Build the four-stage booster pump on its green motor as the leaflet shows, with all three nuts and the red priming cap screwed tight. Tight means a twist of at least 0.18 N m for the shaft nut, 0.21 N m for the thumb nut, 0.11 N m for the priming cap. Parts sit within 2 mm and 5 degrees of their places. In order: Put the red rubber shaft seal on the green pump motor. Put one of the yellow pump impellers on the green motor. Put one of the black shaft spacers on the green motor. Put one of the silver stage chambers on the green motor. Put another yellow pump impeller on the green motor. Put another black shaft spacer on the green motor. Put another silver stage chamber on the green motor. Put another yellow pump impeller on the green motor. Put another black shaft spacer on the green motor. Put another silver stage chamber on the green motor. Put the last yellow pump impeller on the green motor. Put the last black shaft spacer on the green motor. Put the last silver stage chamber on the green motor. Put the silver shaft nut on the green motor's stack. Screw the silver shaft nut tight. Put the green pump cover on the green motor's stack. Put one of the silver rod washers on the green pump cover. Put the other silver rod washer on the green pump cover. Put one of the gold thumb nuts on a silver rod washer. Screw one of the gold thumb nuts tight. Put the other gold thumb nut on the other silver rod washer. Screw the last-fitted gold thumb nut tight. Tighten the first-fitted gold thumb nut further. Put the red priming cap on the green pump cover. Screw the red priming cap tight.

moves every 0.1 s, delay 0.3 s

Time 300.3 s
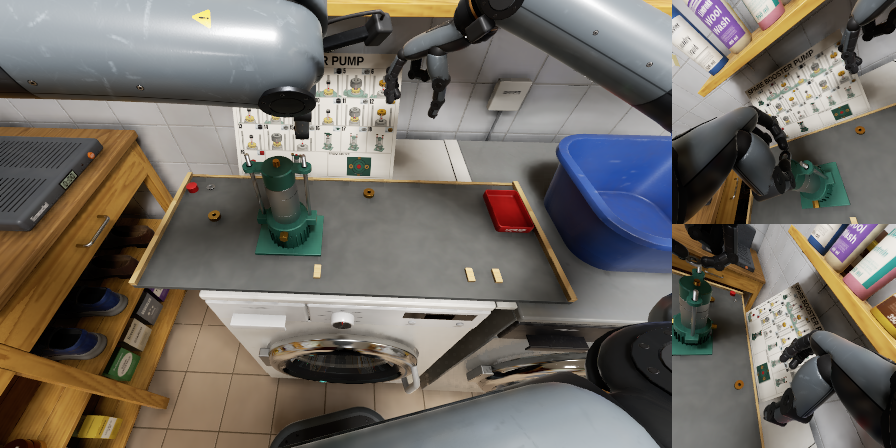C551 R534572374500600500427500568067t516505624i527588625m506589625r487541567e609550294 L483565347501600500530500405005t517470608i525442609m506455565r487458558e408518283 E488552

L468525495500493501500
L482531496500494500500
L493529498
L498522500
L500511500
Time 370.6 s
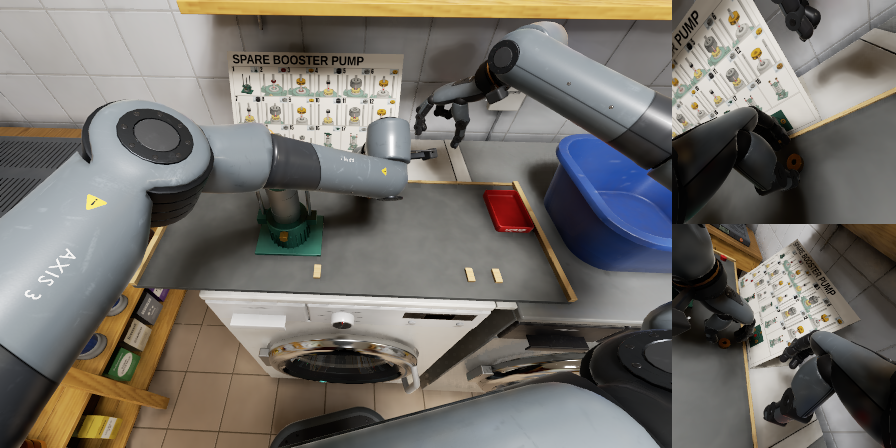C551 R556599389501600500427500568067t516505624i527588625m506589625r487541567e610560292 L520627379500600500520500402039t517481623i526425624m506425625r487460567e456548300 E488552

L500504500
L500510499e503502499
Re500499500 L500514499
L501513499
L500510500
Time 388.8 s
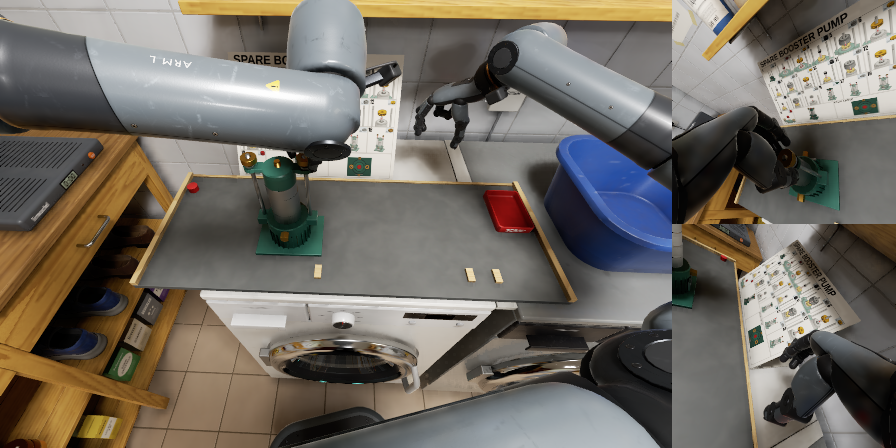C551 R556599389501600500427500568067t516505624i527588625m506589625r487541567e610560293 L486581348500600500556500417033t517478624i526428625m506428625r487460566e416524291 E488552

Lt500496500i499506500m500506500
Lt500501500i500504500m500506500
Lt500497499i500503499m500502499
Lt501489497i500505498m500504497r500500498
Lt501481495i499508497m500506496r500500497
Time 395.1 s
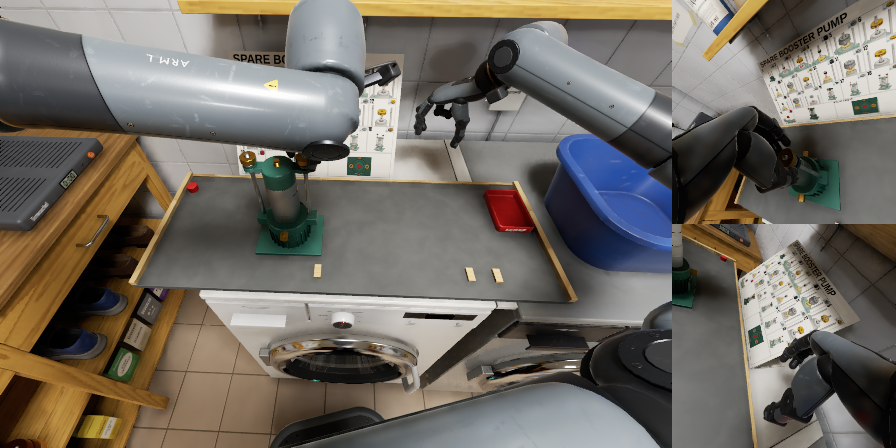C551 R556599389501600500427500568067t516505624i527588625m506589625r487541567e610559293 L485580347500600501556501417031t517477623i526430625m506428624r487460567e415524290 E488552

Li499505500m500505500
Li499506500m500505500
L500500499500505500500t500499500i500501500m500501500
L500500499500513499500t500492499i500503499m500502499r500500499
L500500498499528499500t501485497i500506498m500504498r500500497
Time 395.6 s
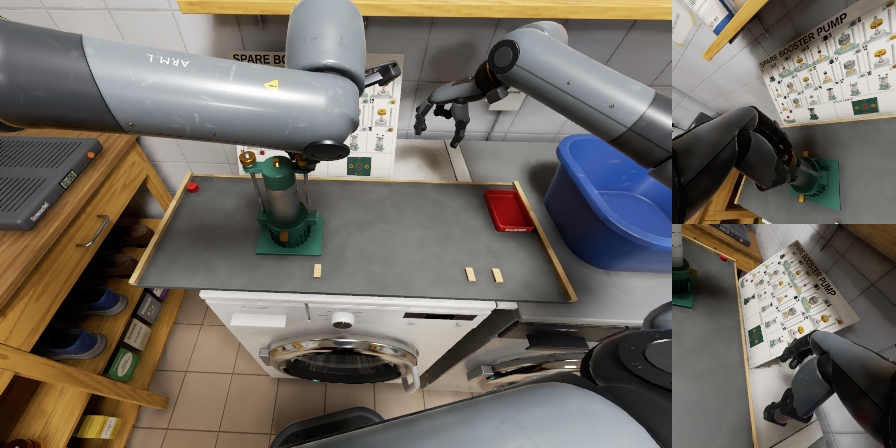C551 R556599389501600500427500568067t516505624i527588625m506589625r487541567e610559292 L485580347500600501556501417022t517476624i525437625m506436625r487460567e415524290 E488552

L499500499499542500500t501481495i499509497m500507497
L499500499500550499500i499510496m500508496r500500497e464510479
L499500499500552499500t501482495i499511496m500510496r500500497
L498500499500551499500r500500497
L498500499500549499500r500500497
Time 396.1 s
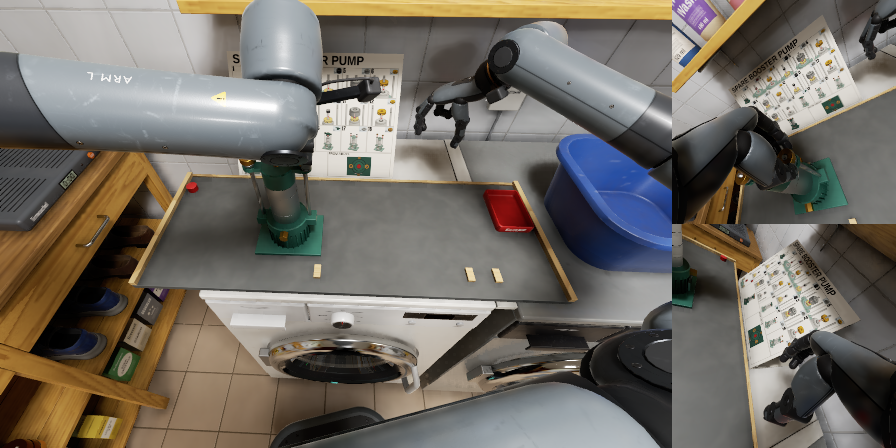C551 R556599389500600500427500568067t516505624i527588625m506589625r487541567e610559293 L485580347500600500510500401019t517472623i525437625m506437624r487460564e406527286 E488552

L498500499500548499500i499511497r500500497e490508493
L498500500500548499500
L498500500500548499500r500499498e503525511
L498500500500548499500
L498500501499549500500
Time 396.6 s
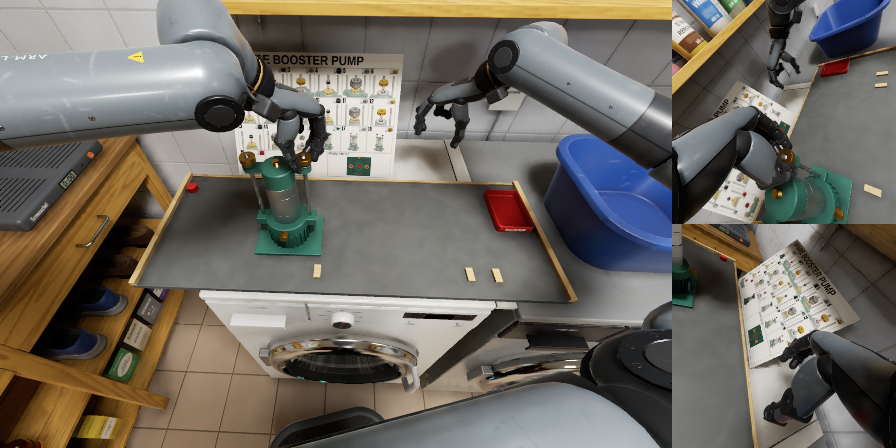C551 R556599389500600500427500568067t516505624i527588625m506589625r487541567e610559293 L485581347499600500426499433018t518472623i525437625m506437624r487460560e394532278 E488552

L498500501499550500500r500499499
L499500501499552500500
L499500501499552500500
L499500501499542500500t500483495r500499499e539498520
L499500501500522500500
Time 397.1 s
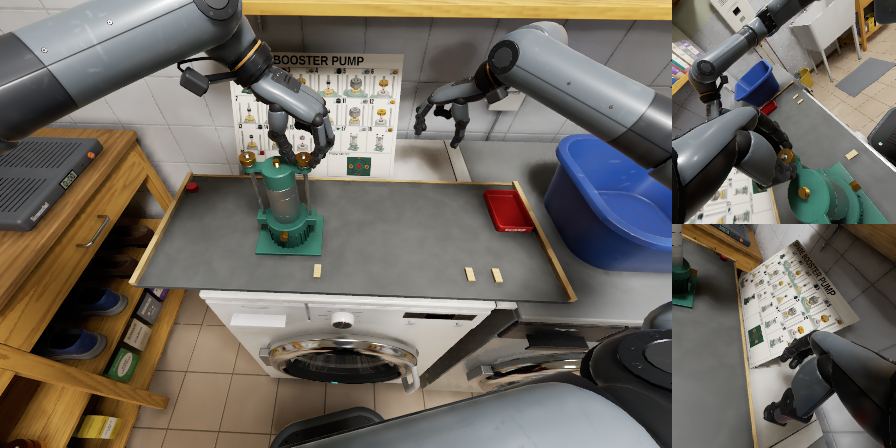C551 R556599389501600500427500568067t516505624i527588625m506589625r487541567e610559293 L485581347500600500402500518018t518472623i525437625m506437624r487459558e401544288 E488552

hold
hold
L499500501499500501500
hold
hold
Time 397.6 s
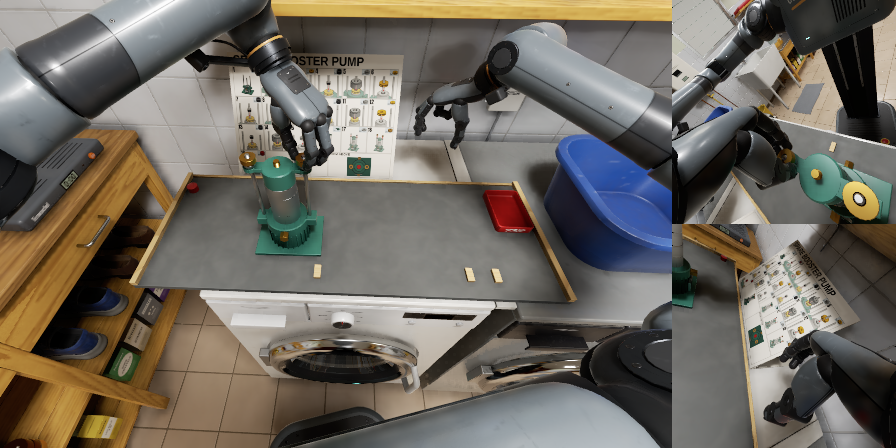C551 R556599389501600500427500568067t516505624i527588625m506589625r487541567e610560293 L485581347501600500421500562018t517472623i525437625m506437624r486457557e415546296 E488552

Lt500490498i500506498m500506498
Lt500499500i500501500m500501500
Lt500501500i500499500m500499500
Lt500501500i500498500m500498500
Lt500502500i500498500m500498500
Lt500503500i500498500m500498500
Lt500506500i501492500m500494500r500501503
Lt500503500i501492499r500501505
Li500496500r500501505
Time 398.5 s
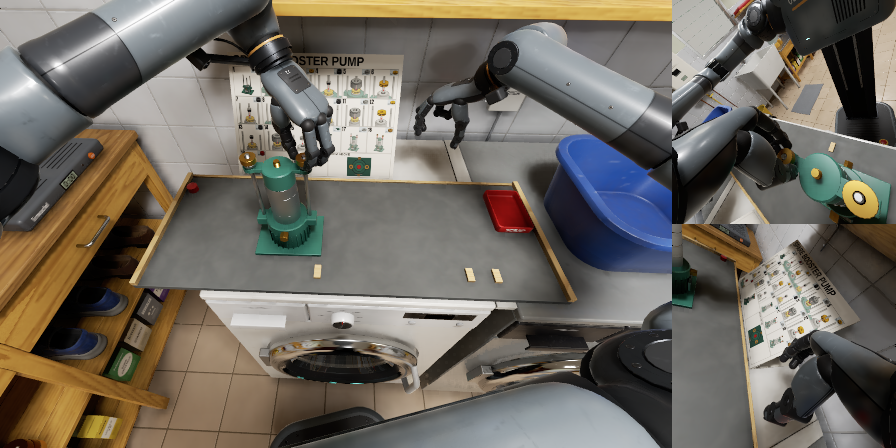C551 R556600389501600500427500568067t516505624i527588625m506589625r487541567e610560293 L485581347500600500421500562023t517474624i525434625m506434625r486457557e416546296 E488552

Lr500501506
L500500500500490500500i500501500r500501505
L500500500500469500500r500501504e470496484
L499500499501453500500
L498499498501447500500
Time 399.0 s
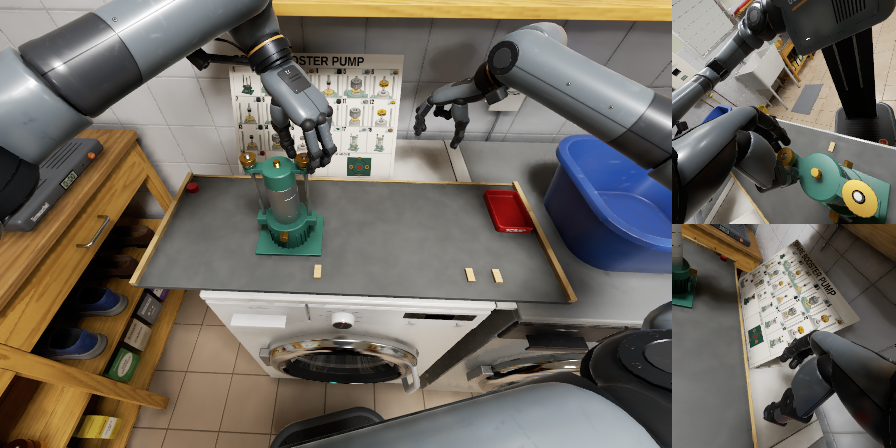C551 R556600389501600500427500568067t516505624i527588625m506589625r487541567e610560293 L485581347500600500421500562033t517478624i526427625m506428625r487459562e416546296 E488552

L499499498500447499500e465480471
L501499499500449499500
L502499499501451499500
L502500499501453499500
L501499499501454500500
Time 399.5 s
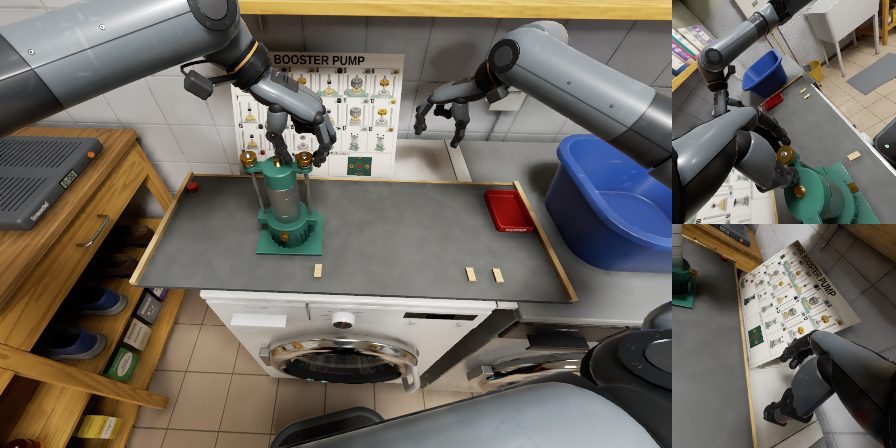C551 R556599389501600500427500568067t516505624i527588625m506589625r487541567e610559293 L485581347499600499401499486033t517478624i526428625m506428625r487460566e399540285 E488552

L501499499500453500500
L501500500501451500500
L501500501501448501500
L502499501501446501500
L501499501501446501500
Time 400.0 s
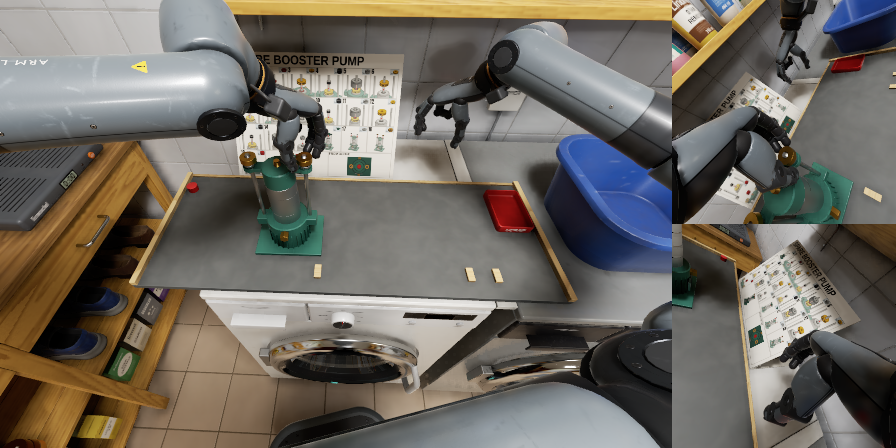C551 R556599389501600500427500568067t516505624i527588625m506589625r487541567e610560293 L485581347500600499449499414033t517478624i526428625m506428625r487460566e395530278 E488552

L501499501501447501500
L501499500501462502500e534494517
L501499500500483502500
hold
L498500499500500500500
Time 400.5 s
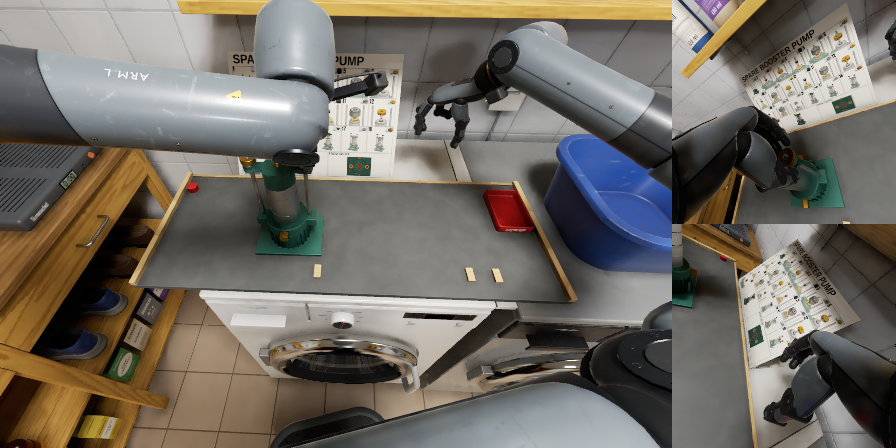C551 R556599389501600500427500568067t516505624i527588625m506589625r487541567e610559293 L485581347501600500543500410033t517478624i526428625m506428625r487460566e411526289 E488552

hold
Lt500499500i500501500m500502500
Lt500495500i500505500m500506500
hold
Lt500495500i499505500m500506500
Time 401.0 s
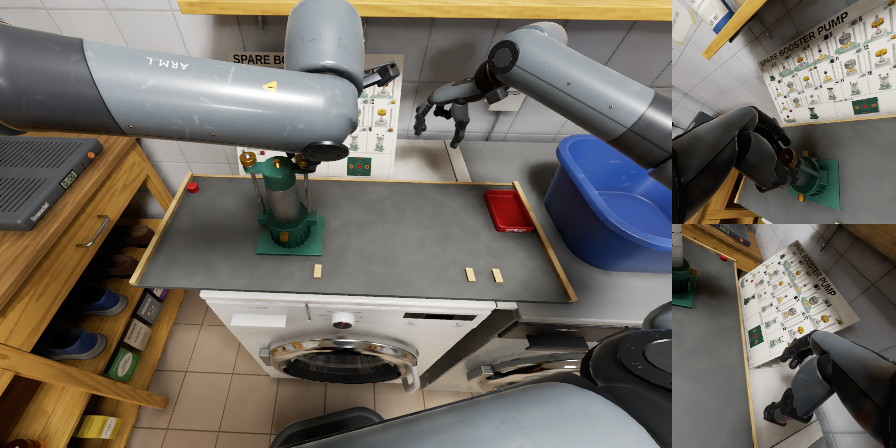C551 R556599389501600500427500568067t516505624i527588625m506589625r487541567e610560293 L485581347500600500556500417033t517478624i526428625m506428625r487460566e415525291 E488552

Lt500501500i499505500m500506500
L500499500t500501500i499505500m500506500
Li500503500m500506500
Lt500497499m500502499
Lt501489498i500505499m500504498r500500499
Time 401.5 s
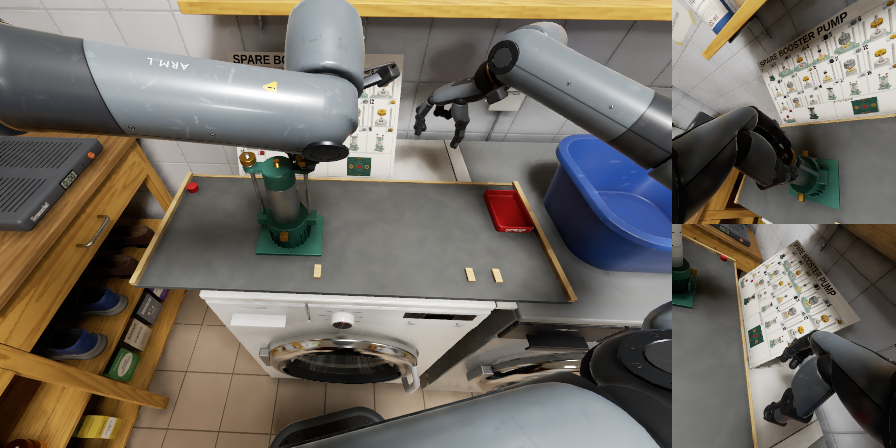C551 R556599389501600500427500568067t516505624i527588625m506589625r487541567e610560293 L485581347500600500556500417022t517474624i525434625m506436625r487460566e415525291 E488552

Lt501483495i499508497m500507496r500500497
Lt501481495i499510497m500509496
L500500500500505500500r500500497
L500500500500512500500t502482495i499511497m500510496r500500497
L500500499500526499500e479502489
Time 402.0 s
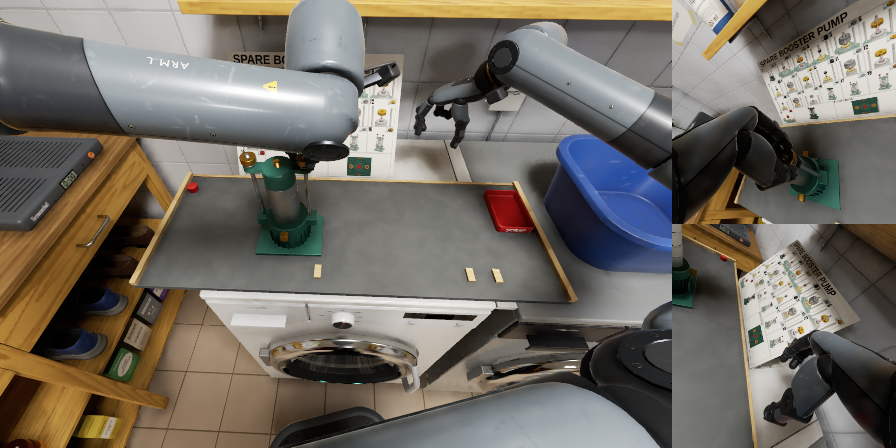C551 R556599389501600500427500568067t516505624i527588625m506589625r487541567e610560293 L485581347500600500556500417019t517473623i525436625m506439625r487460564e415525291 E488552

L500500499499541499500m500509496r500500497
L500500499499549499500
L500500498500551499500r500499497e467511479
L500500498500551499500
L500500498500550499500
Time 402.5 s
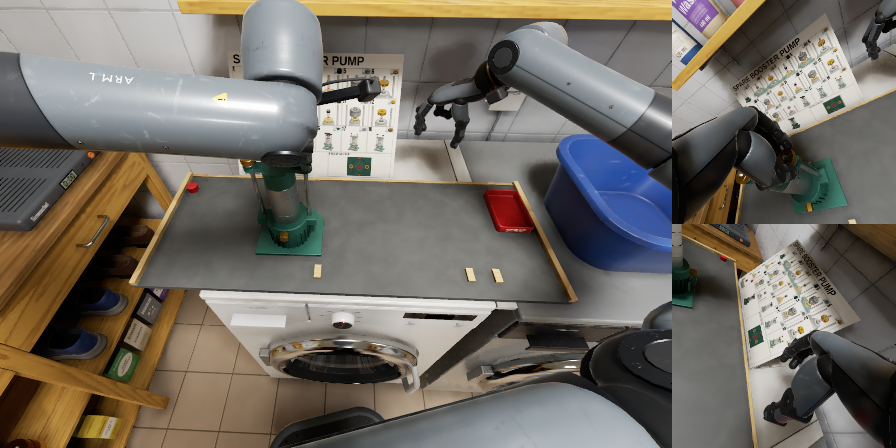C551 R556599389500600500427500568067t516505624i527588625m506589625r487541567e610560292 L485581347500600499512499401018t517473623i525436625m506439625r487460560e406526286 E488552

L499500498500549499500r500499499
L499500498500547499500
L499500498500547500500e503523510
L499500499499548500500r500499499
L499500499499549500500
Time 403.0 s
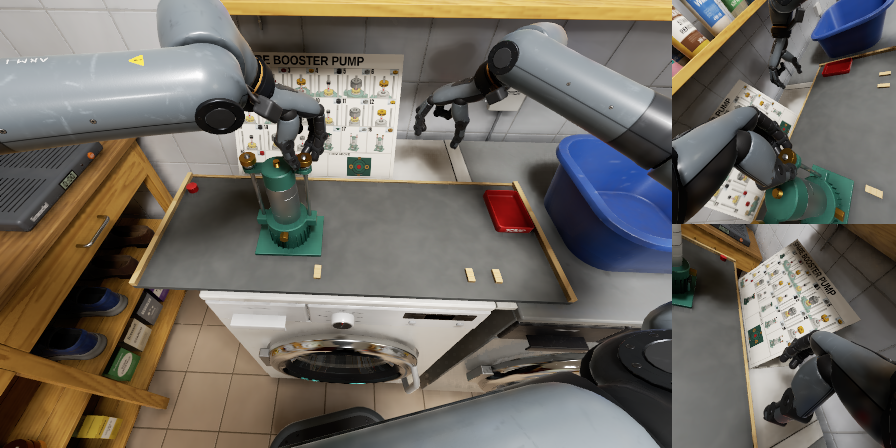C551 R556600389500600500427500568067t516505624i527588625m506589625r487541567e610560292 L485581347500600500427500431018t517472623i525436625m506439625r487458558e394532278 E488552

L498500499499551500500
L498500499499552500500
L498500499499552500500
L498501499499543500500e539498521
L498500499500523501500
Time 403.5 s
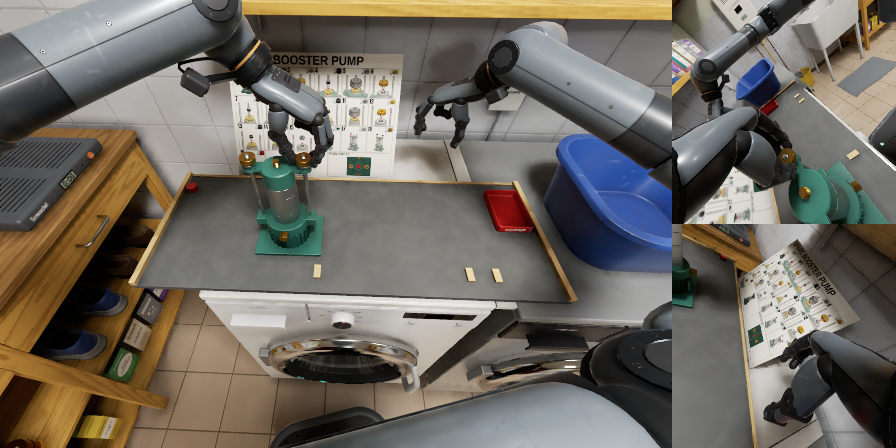C551 R556599389501600500427500568067t516505624i527588625m506589625r487541567e610559292 L485581347500600500401500516018t517472623i525436625m506439625r486457557e401544287 E488552

L498500499500507501500
hold
hold
Lt502489498i499507498m500506498
Lt500498500i500501500m500501500
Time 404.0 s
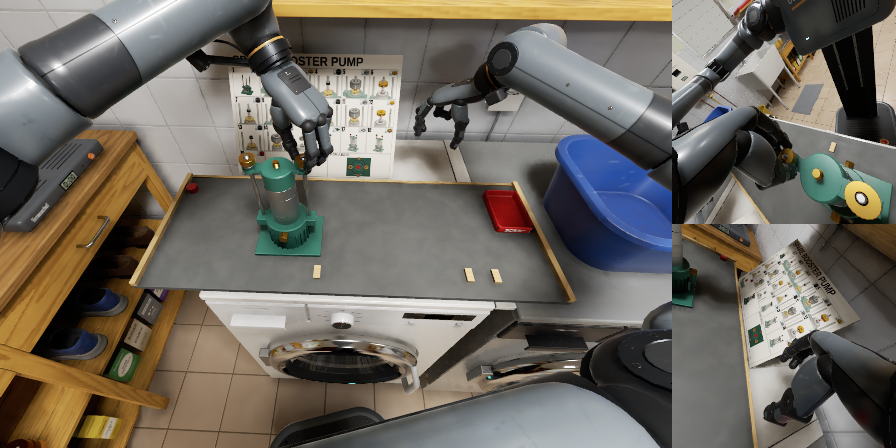C551 R556600389500600500427500568067t516505624i527588625m506589625r487541567e610560292 L485581347500600500422500562018t517472623i525436625m506439625r486457556e415546296 E488552

Lt500501500i500499500m500499500
Lt500501500i500498500m500498500
Lt500502500i500498500
Lt500502500i500498500m500498500
Lt500506500i501493499m500492499r500501503
Lt500504500i501495499m500491499r500501505
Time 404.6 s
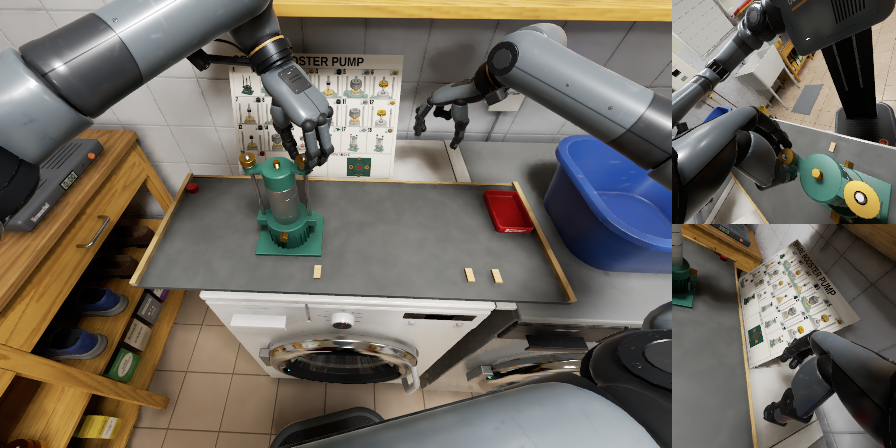C551 R556600389500600500427500568067t516505624i527588625m506589625r487541567e610560292 L485581347500600500422500562022t516474624i525434625m506436625r486457556e416546296 E488552

Lt501502500m500492499r500501505
Lm500498500r500501506
L501500500500492500500m500501500r500501505
L500500500500472500500i500501500r500501504e473497486
L499500499501454500500
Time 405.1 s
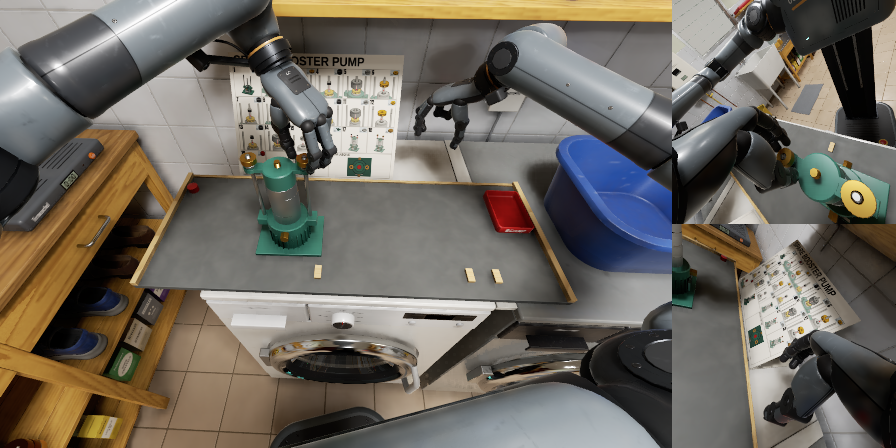C551 R556600389501600500427500568067t516505624i527588625m506589625r487541567e610560293 L485581347500600499421500562034t517478624i526428625m506426624r487458561e416546296 E488552

L498499499501447500500
L499499498500446499500e464482471
L501499499500448499500
L502499500501451499500
L502500500501453499500
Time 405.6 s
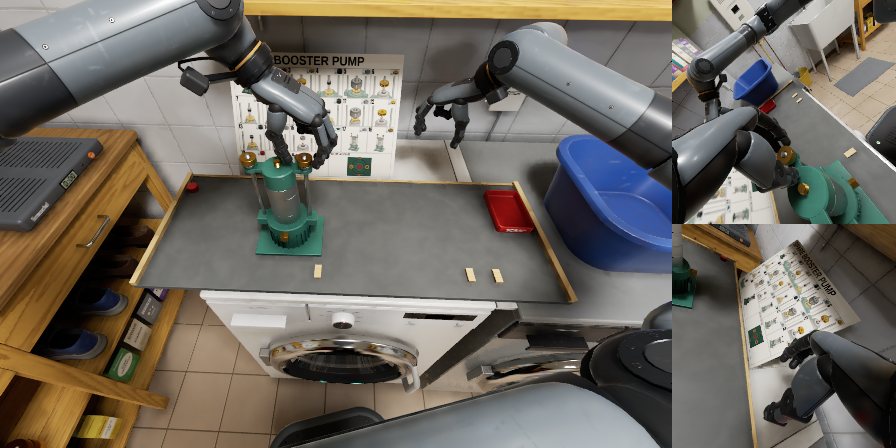C551 R556599389501600500427500568067t516505624i527588625m506589625r487541567e610560293 L485581347499600500400499498033t517478624i526429624m506428624r487460566e402543288 E488552

L501500499501454499500
L501499499501453500500
L501499499500451500500
L502500500500448500500
L502500501501447501500
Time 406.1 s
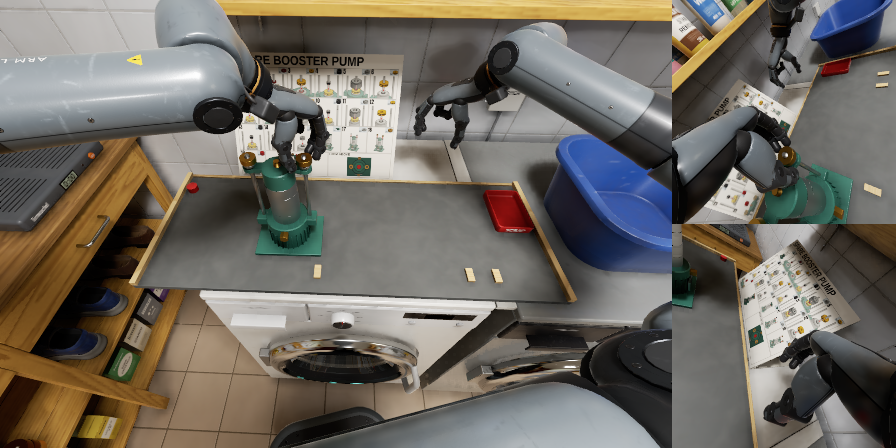C551 R556600389501600500427500568067t516505624i527588625m506589625r487541567e610560293 L485581347500600499440500420033t517478624i526429624m506428624r487460566e393532278 E488552

L502499502501446502500e539488524
L501499502501446502500
L501499500501460502500
L501499499501482501500
hold
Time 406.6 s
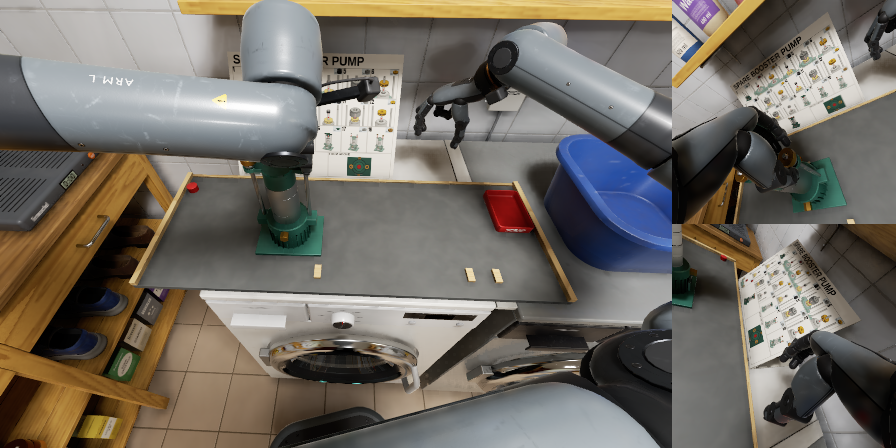C551 R556599389501600500427500568067t516505624i527588625m506589625r487541567e610559293 L485581347501600500533499405033t517478624i526429624m506428624r487460566e406527286 E488552

hold
hold
hold
Lt500497500i500503500m500503500
Lt500495500i500504500m500505500
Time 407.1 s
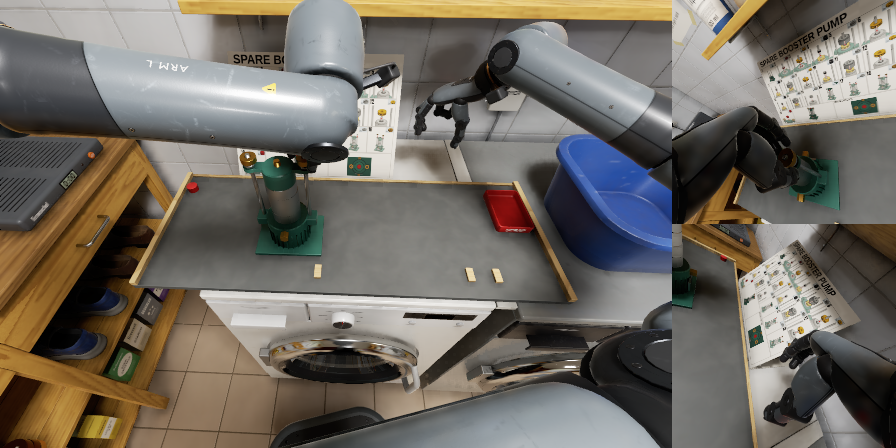C551 R556599389501600500427500568067t516505624i527588625m506589625r487541567e610560293 L485581347500600501556500417033t517478624i526429624m506428624r487460566e415526291 E488552

Li500504500
Lt500495500i500504500m500505500
Lt500499500i500504500m500505500
Lt500501500i500504500m500505500
Li500505500m500500501
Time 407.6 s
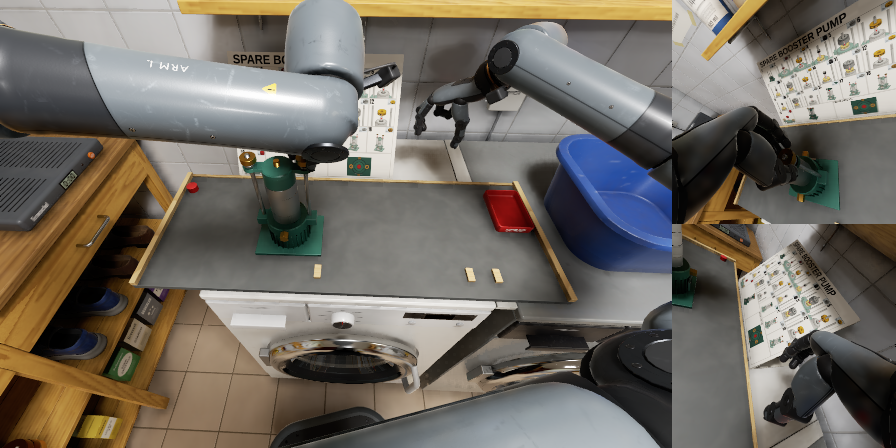C551 R556599389501600500427500568067t516505624i527588625m506589625r487541567e610560293 L485581347500600501556500417025t517474624i525433624m506433624r487460566e415526291 E488552

Lt500494498i500501499m500501499
Lt501486497i500503499m500504498r500500498
Lt501484496i500504498m500506497r500500497
L499499500500501500500t501489498m500505498
L499499501500507500500t501488497i500506499m500506498r500500497e495497496
L499500501500516500500r500500497
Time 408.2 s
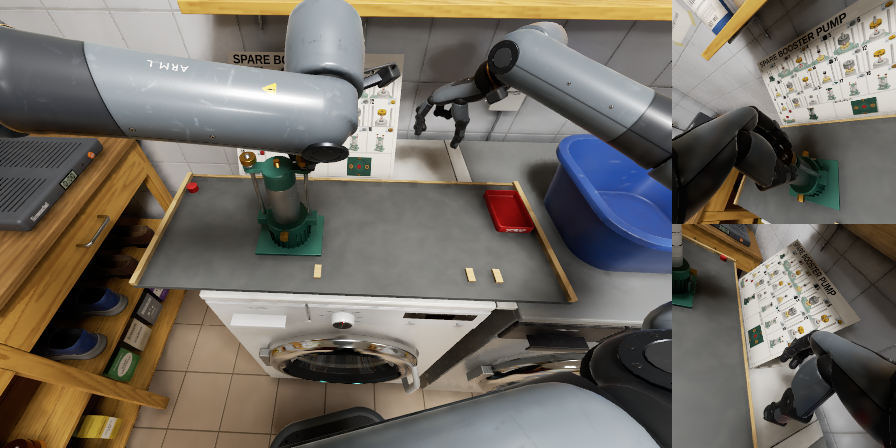C551 R556599389501600500427500568067t516505624i527588625m506589625r487541567e610560292 L486581347500600501556500417020t517473623i525436624m506436624r487460566e415526291 E488552

L499500500500532499500t501486496i500506499
L499500500499546499500t501484495i500506498m500507497r500500497
L499500500499551500500t501482495i499507498m500508497e464509478
L499500500500552499500r500499497
L499500500500551499500
